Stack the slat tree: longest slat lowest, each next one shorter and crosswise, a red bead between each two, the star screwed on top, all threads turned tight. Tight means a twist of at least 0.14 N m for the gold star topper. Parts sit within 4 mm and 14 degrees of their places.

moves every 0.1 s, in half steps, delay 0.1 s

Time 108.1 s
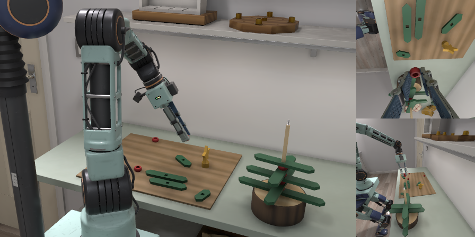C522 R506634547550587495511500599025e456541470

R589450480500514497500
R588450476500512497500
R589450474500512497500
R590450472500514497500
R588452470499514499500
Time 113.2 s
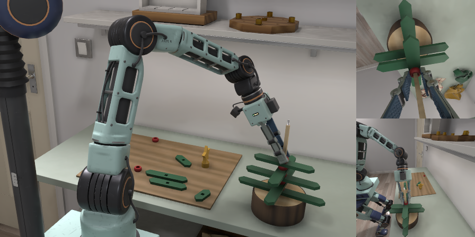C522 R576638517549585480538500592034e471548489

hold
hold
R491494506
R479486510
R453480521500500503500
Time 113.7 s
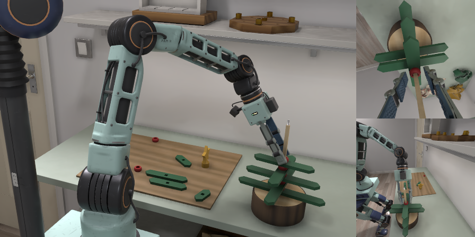C522 R574637518549585480538500592044e470548489

R430480531
R415488541501500504500
R405498545503500509500
R403506547505500514500
R405512548507500518500
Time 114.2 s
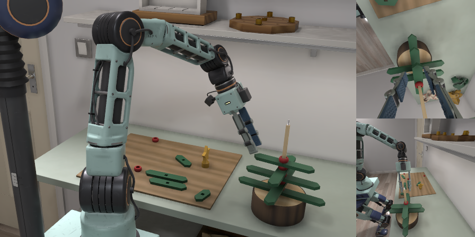C522 R551634529544588483538499593044e463544481

R403520549505500520500
R405522548507500518500
R407526548507500518500
R406528547507498518500
R407532548507498518500
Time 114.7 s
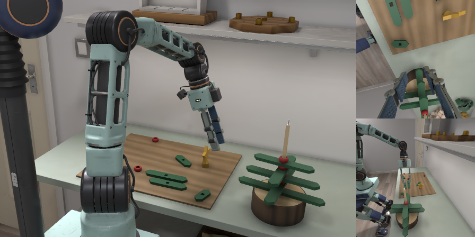C522 R525640543529595489537500593044e460544481

R406534547508500520500
R409536547508500520500
R409538547507500518500
R413540545507500518500
R414544544507498518500
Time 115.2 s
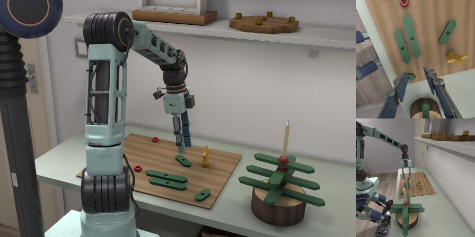C522 R500650556512599495537500593044e457546486

R416550543507498518500
R416556543507500516500
R427562537505500511500
R440566530
R463556519501500504500
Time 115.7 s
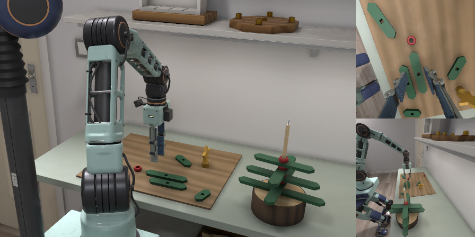C522 R481665566501600499536500593044e455549494

R483542508
R496522501
hold
hold
hold
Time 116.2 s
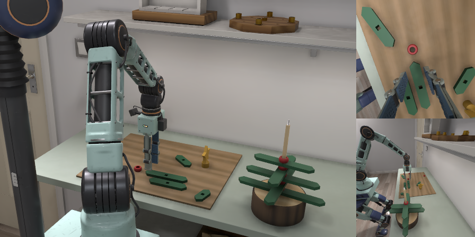C522 R477672568500600500536500593044e454552500

R501512501
R501526501
R500536500
R500534500
R500522500
